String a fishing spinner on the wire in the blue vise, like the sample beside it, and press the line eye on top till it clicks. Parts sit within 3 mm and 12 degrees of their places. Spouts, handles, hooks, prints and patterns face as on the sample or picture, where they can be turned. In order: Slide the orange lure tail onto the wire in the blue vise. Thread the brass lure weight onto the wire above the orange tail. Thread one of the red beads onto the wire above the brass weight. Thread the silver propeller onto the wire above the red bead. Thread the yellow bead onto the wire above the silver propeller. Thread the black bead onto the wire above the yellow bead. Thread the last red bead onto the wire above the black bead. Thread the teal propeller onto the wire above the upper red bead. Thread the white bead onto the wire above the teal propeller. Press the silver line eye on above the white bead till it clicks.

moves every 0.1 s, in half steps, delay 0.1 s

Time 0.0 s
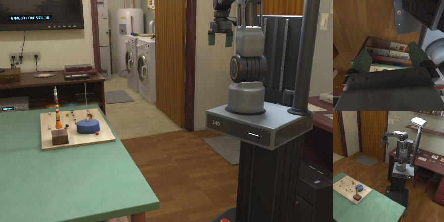C517 R563547671500600499569500427094e576480589

hold
B500500498
B500500493
B500500486
B500500478
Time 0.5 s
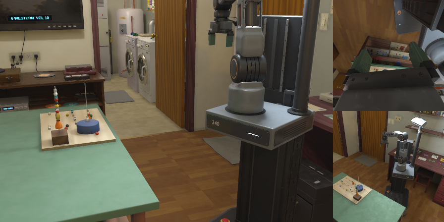C517 R564547671500600499568500427094e576480589

B500500471
B500500464
B500500458
R502500500 B500500452
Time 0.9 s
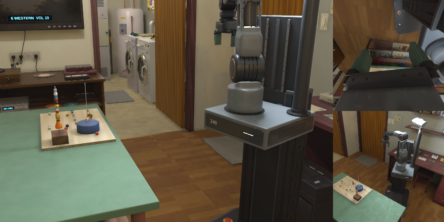C517 R571547673500600499561500421094e576480590

B500500447
B500500441
B500500437
B500500432
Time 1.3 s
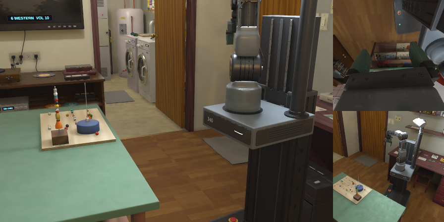C517 R585547675500600499547500412094e576480592

B500500428
B500500424
B500500421
B500500418
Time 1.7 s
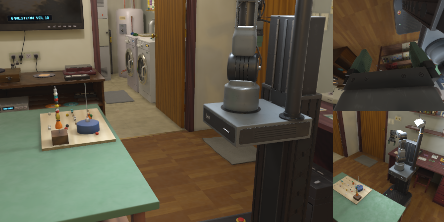C517 R604547673500600499527500404094e577480595

B500500416
B500500415
B500500414
B500500414
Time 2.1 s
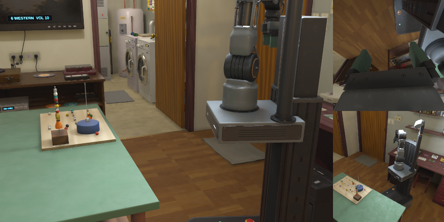C517 R624547666500600500502500400094e578480597

B500500415
B500500416
B500500418
B500500420
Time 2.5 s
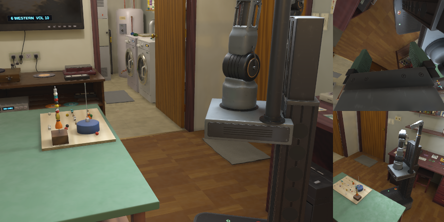C517 R643547655499600500476500403094e581480599

B500500423
B500500426
B500500430
B500500435
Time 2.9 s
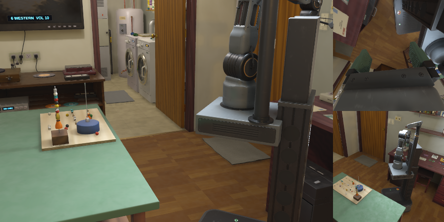C517 R656547641499600500455500411094e583480601

B500500440
B500500445
B500500451
B500500457
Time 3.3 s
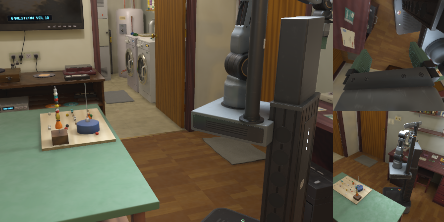C517 R664547628499600500440500420094e585480602

B500500463
B500500470
B500500477
R500500502 B500500484
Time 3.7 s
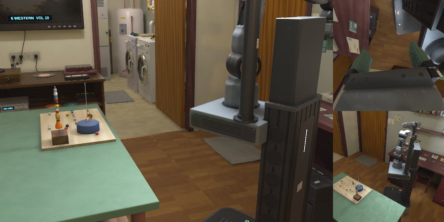C517 R668547620499600500432500427094e587480602

B500500491
B501500499
B504500507
B509500518
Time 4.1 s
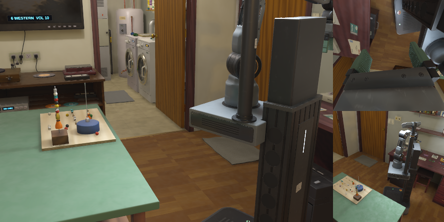C517 R668547618499600500430500428094e587480602

B515500530
R498500502 B521501540
B526501549
R498500502 B531502556
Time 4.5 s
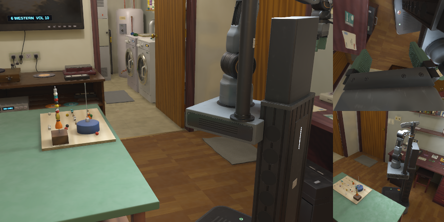C517 R660548631499600500437500422094e582480606

R498498502 B535502562
B538502568
B540503573
R500500500 B542503578
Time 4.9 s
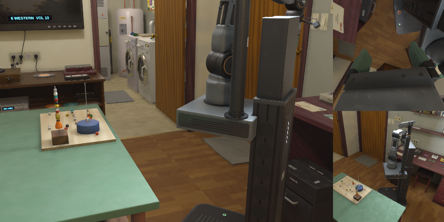C517 R638547654499600500453500411094e567480614

B544503579
B544503579
B544504580
B543504578
